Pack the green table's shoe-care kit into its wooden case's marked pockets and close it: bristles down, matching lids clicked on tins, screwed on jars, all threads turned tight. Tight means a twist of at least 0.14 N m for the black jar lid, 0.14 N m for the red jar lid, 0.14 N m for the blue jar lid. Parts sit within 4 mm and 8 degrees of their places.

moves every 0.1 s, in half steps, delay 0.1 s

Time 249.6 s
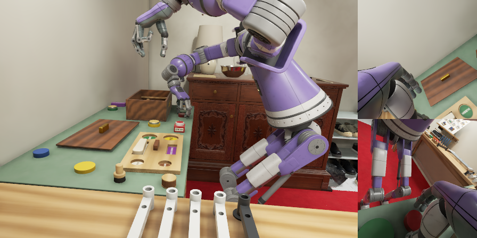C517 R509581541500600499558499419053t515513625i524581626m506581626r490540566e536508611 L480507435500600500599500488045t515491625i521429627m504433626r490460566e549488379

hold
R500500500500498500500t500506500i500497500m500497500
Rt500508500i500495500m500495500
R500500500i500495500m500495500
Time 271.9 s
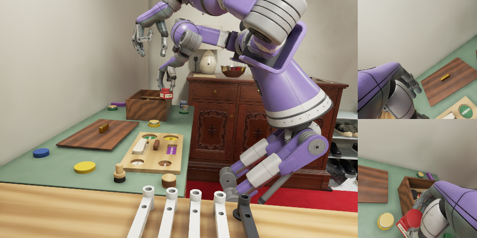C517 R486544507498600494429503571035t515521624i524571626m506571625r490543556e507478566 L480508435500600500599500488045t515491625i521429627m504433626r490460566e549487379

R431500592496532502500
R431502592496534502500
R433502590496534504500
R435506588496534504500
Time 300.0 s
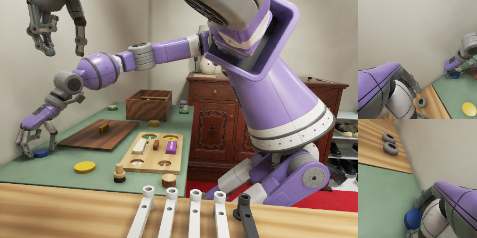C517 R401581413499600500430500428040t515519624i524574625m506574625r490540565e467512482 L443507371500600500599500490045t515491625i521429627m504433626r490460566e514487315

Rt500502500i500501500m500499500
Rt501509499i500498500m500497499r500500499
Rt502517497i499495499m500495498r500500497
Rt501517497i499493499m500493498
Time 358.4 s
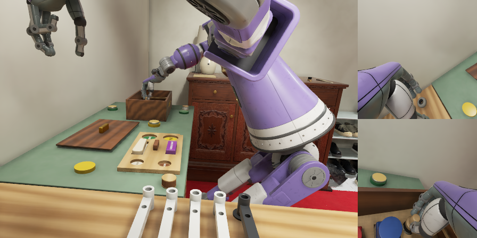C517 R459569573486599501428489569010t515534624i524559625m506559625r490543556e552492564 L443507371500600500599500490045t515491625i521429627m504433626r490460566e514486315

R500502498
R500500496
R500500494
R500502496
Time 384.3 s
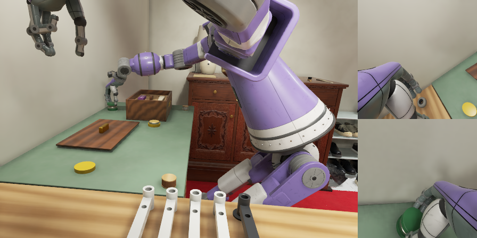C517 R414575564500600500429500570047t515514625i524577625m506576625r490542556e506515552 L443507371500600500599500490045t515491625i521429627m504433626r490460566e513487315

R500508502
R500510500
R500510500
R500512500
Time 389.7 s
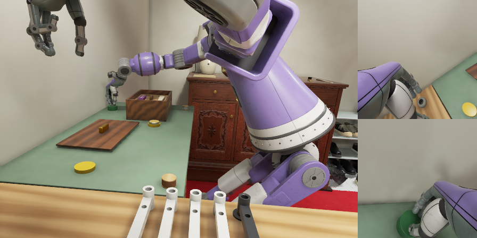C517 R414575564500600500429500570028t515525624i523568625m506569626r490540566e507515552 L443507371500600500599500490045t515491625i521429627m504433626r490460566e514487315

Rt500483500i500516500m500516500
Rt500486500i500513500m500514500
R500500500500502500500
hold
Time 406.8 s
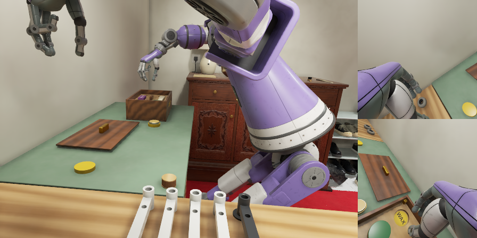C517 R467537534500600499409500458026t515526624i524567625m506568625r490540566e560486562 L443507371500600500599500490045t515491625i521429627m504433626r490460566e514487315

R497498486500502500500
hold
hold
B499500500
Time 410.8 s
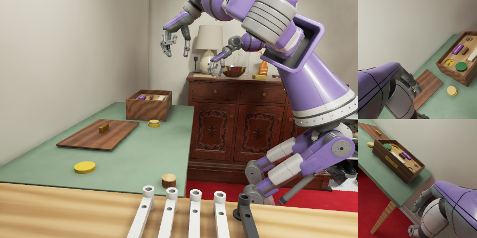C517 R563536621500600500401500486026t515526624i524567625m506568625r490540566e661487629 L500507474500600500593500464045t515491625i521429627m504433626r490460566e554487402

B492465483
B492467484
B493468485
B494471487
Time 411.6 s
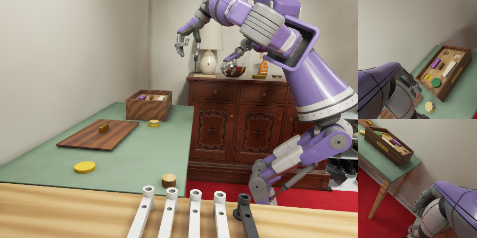C517 R585536645500600500400500493026t515526624i524567625m506568625r490540566e682487645 L511507503500600500590500457045t515491625i521429627m504433626r490460566e559487426

B497485493
B497488494
B498491496
B499494497
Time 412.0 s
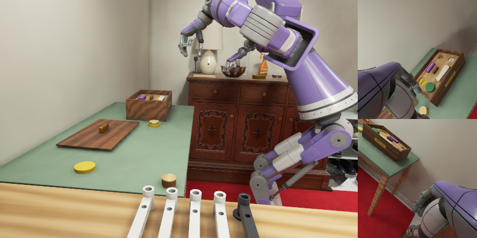C517 R592536651500600500400500495026t515526624i524567625m506568625r490540566e689487650 L515507511500600500589500455045t515491625i521429627m504433626r490460566e561487434

hold
hold
hold
hold
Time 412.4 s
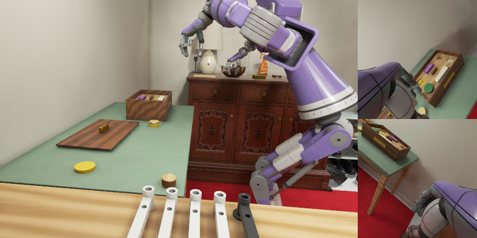C517 R592536652500600500400500496026t515526624i524567625m506568625r490540566e691487651 L515507512500600500589500455045t515491625i521429627m504433626r490460566e561487435

hold
hold
E511502
E534504
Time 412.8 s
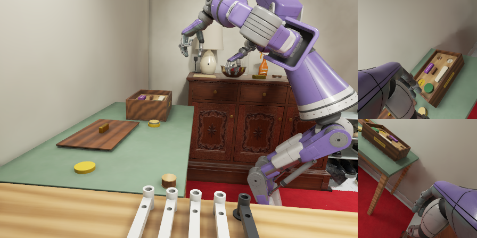C517 R593536652500600500400500496026t515526624i524567625m506568625r490540566e691487651 L515507512500600500589500455045t515491625i521429627m504433626r490460566e561487435

E565507
E596511
E625514
E646516
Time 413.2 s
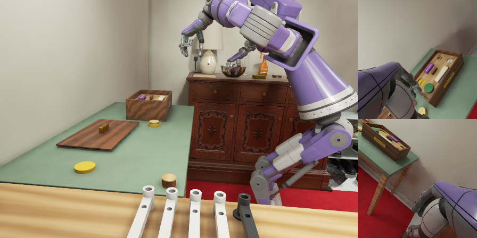C517 R593536652500600500400500496026t515526624i524567625m506568625r490540566e691487651 L515507512500600500589500455045t515491625i521429627m504433626r490460566e561487435

E660518
E665518
E662518
E651517
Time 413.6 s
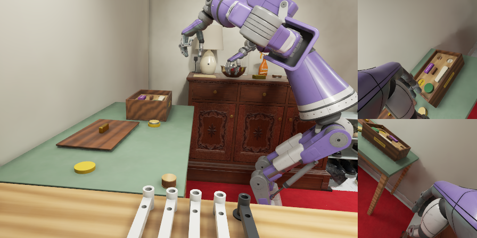C517 R593536652500600500400500496026t515526624i524567625m506568625r490540566e691487651 L515507512500600500589500455045t515491625i521429627m504433626r490460566e561487435

E630514
E602511
E570508
hold
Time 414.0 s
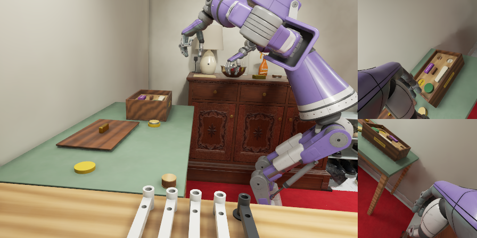C517 R593536652500600500400500496026t515526624i524567625m506568625r490540566e691487651 L515507512500600500589500455045t515491625i521429627m504433626r490460566e561487435

hold
hold
hold
hold
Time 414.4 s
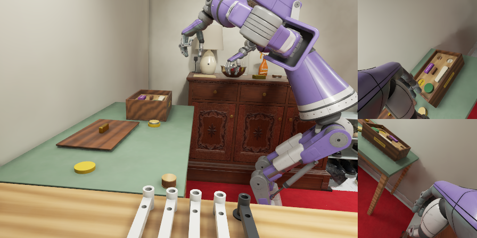C517 R593536652500600500400500496026t515526624i524567625m506568625r490540566e691487651 L515507512500600500589500455045t515491625i521429627m504433626r490460566e561487435

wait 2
L509524516498500498500t500494500i503493498m502489500
L521550532497498495500t500495500i503492498m502488500
L528570546497498493500
L533580553497498491500
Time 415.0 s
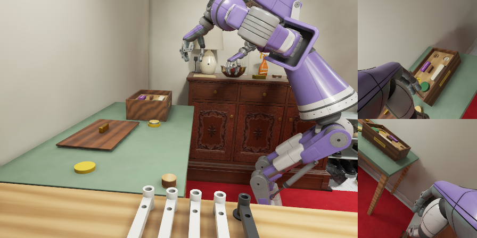C517 R593536652500600500400500496026t515526624i524567625m506568625r490540566e691487651 L518514517502600498590497456048t515487625i523423625m506423626r490460566e560487436

L535586555497498491500
L536588557496498491500
L537588553496498491500e457508545
L540590550496498491500e457508545
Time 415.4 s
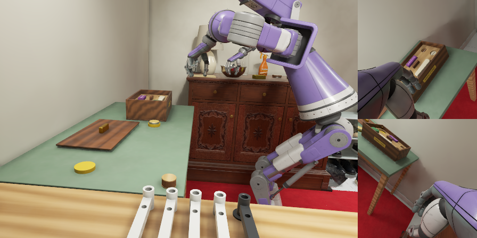C517 R593536652500600500400500496026t515526624i524567625m506568625r490540566e691487651 L526532528509599495590490457050t515486625i524421625m506421626r490460566e552488443

L543590544496500491500
L545592541496500489500
L547592535494500487500
L549594531495500485500
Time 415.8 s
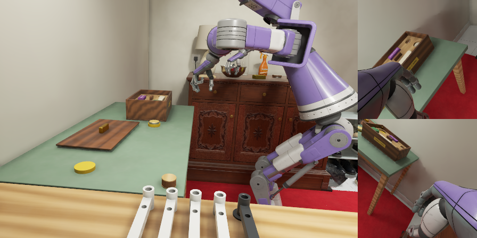C517 R593536652500600500400500496026t515526624i524567625m506568625r490540566e691487651 L535551537516598492589482458050t515486625i524421625m506421626r490460566e544492453

L549592523495500485500
L548594517494500487500e480542541
L543598510494500489500e486544534
L538600501496500491500e493546525
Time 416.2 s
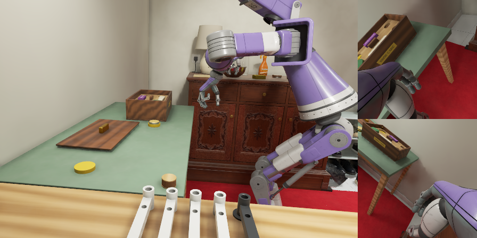C517 R593536652500600500400500496026t515526624i524567625m506568625r490540566e691487651 L545571541526596487587471459050t515486625i524421625m506421626r490460566e538501463

L535604488500502498500
L528604479504502509500
L522602469508504514500
L517602462508504514500e529552475
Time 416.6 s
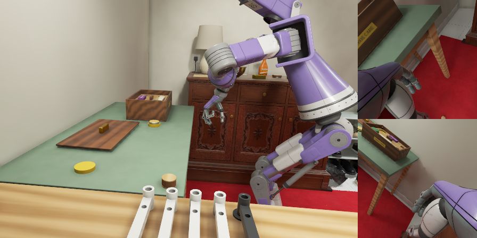C517 R593536652500600500400500496026t515526624i524567625m506568625r490540566e691487651 L553595538524596488586473458050t515486625i524421625m506421626r490460566e540515465

L514600458508504514500e529546475
L512600455508502514500e531544477
L509596453508502514500e532544479
L507598450506500513500e534544482
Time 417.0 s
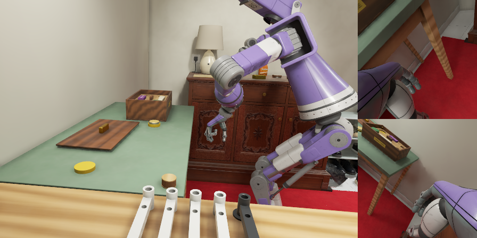C517 R593536652500600500400500496026t515526624i524567625m506568625r490540566e691487651 L555614530516598492587482455050t515486625i524421625m506421626r490460566e544522462

L505596450506496511500e533546488
L503594450504490511500e532546494
L502596445504488511500e533548498
L498594445504488511500e535546500
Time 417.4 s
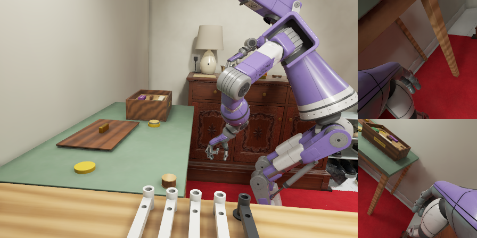C517 R593536652500600500400500496026t515526624i524567625m506568625r490540566e691487651 L555634520509600495590490458050t515486625i524421625m506421626r490460566e551532459

L498594443504488509500e536548504
L500590445504488509500e537550511
L500576453504490509500e532542512
L498556465503494507500
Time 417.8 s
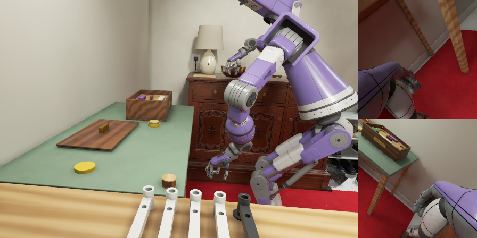C517 R593536652500600500400500496026t515526624i524567625m506568625r490540566e691487651 L555653508503600499594497465050t515486625i524421625m506421626r490460566e558542460

L499530482
L499510494500498502500
hold
hold
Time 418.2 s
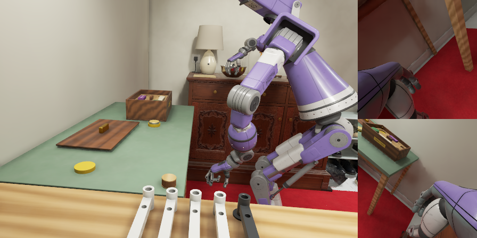C517 R593536652500600500400500496026t515526624i524567625m506568625r490540566e691487651 L554659505500600500595500467050t515486625i524421625m506421626r490460566e562546462

hold
hold
hold
L498500498
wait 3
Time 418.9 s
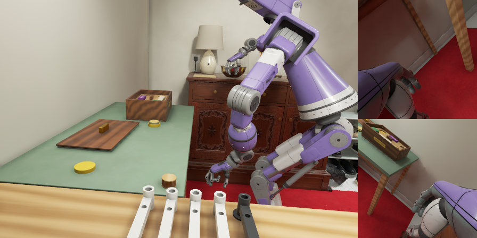C517 R593536652500600500400500496026t515526624i524567625m506568625r490540566e691487651 L554659504500600500595500467050t515486625i524421625m506421626r490460566e562546462

R500502500 L502502500
R500508500e500500500 L502506500e512510490
R500516500e500504500 L502514500e522520480
R500522500e498510498 L502522498e524528478
R500528500e498516498 L502530500e524534482
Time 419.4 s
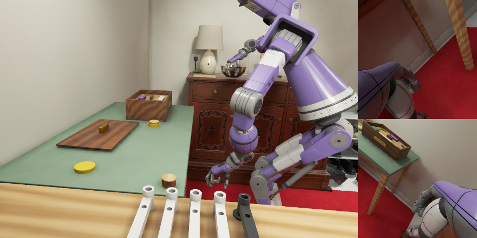C517 R592539652500600500400500496026t515526624i524567625m506568625r490540566e690487651 L555661504500600500595500468050t515486625i524421625m506421626r490460566e564548460

R500536500e498520498 L500534500500500500500e521540484
R500544500e498524498 L500542498e523546486
R500548500e496524497 L500548500e524550490
R500556500e496526499 L500556500e525556496
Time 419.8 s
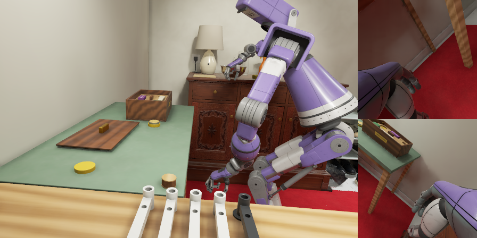C517 R592547652500600500400500496026t515526624i524567625m506568625r490540566e690491650 L555669504500600499595499467050t515486625i524421625m506421626r490460566e569557456

R500548500500500500500e496526499 L500548500e519550495
R500542500e496526497 L500542500e513544494
R500542500e496528497 L500542500500500500500e513544494
R500546500e496530499 L500546500e513546496
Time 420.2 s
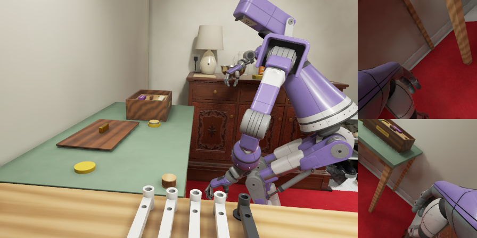C517 R592557652500600500400500496026t515526624i524567625m506568625r490540566e689497650 L555679504501600500595499467050t515486625i524421625m506421626r490460566e573567455

R500540500e496526497 L500540500e509542496
R500542500e496526497 L500542500e509544496
R500542500e496530497 L500542500e507544493
R500544502e494532497 L500544500e507546495
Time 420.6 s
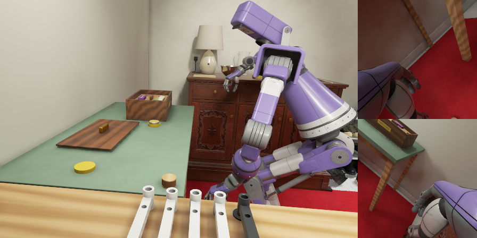C517 R592566652500600499400500496026t515526624i524567625m506568625r490540566e689503649 L555689504501600499594499467050t515486625i524421625m506421626r490460566e575577455

R500544502e494532497 L500544500e509546496
R500544500e494530497 L502544500e509546496
R500546500e494532497 L502546500e509548497
R500544500e494530497 L500544500e507546497
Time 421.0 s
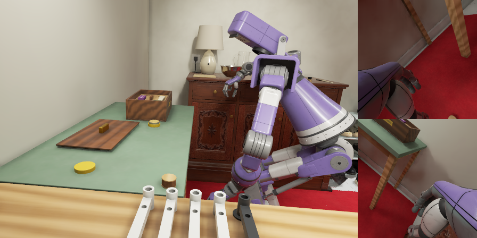C517 R592576652500600500400500496026t515526624i524567625m506568625r490540566e688509649 L555698504501600499594499467050t515486625i524421625m506421626r490460566e577587454

R500542500e494530497 L500542500e507544497
R500538500e495530495 L500538500e503542494
R500542500498500498500e495532495 L500542500e505544495
R500544500e495534495 L498544500e505546495
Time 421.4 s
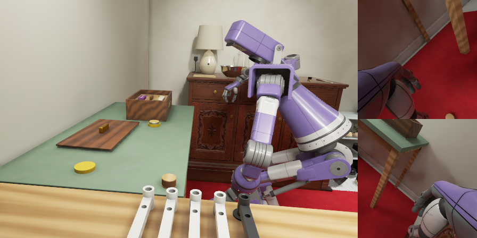C517 R592584652500600500400500496026t515526624i524567625m506568625r490540566e687515648 L555706504501600500594499467050t515486625i524421625m506421626r490460566e578596453

R498546500500500500500e495534495 L500546502e507548497
R500542500e497534491 L500542500e505544495
R500542500e497534493 L500542500e505544497
R500542500e495534493 L498542500e505544497
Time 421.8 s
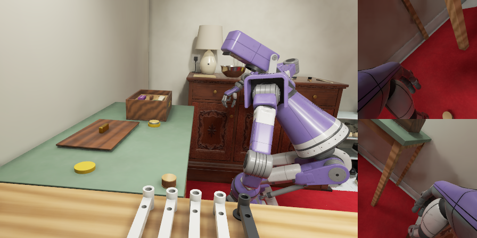C517 R592594652501600499400501496026t515526624i524567625m506568625r490540566e686522646 L555716504501600500595499467050t515486625i524421625m506421626r490460566e579606452

R500538500e497534491 L500538500e505542495
R500538500e497536491 L500538500e505542495
R500540500e497538491 L500542500e507544497
R500544500e495538493 L498544502e508546499
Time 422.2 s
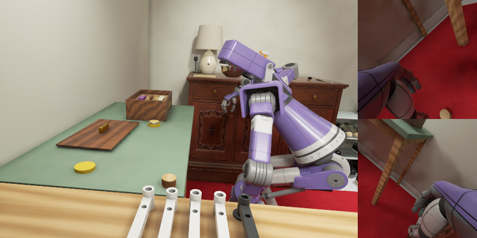C517 R592602652501600499400501496026t515526624i524567625m506568625r490540566e686530645 L555724504501600499595499467050t515486625i524421625m506421626r490460566e580615451

R500542500e497538491 L498542502e508544499
R500542500e497538491 L500540500e508542499
R500542500e497538491 L500542502e512544500
R500544500e497538493 L498544502e514546502
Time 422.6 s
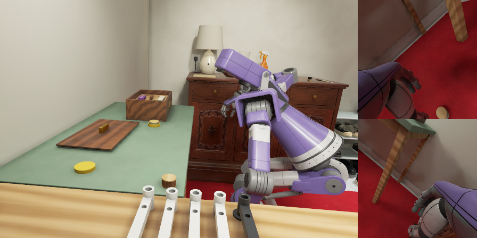C517 R592611652501600499400501496026t515526624i524567625m506568625r490540566e685538643 L555733504501600500595499467050t515486625i524421625m506421626r490460566e582624451

R500542500e499538494 L498544502e516544503
R502540500e499536494 L498542500e518540503
R502536498e501532494 L498536500e520536504
R500530498e501528496 L500530500e520530504
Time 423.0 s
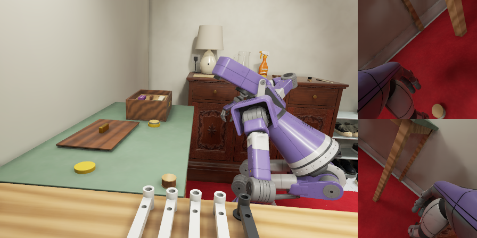C517 R592619652501600499400501496026t515526624i524567625m506568625r490540566e684546642 L554742505501600500595499467050t515486625i524421625m506421626r490460566e585633452

R500524500e500520498 L500524498e523524506
R500518500e500510500 L500518500e527518507
R500512500 L502512500e525512509
hold
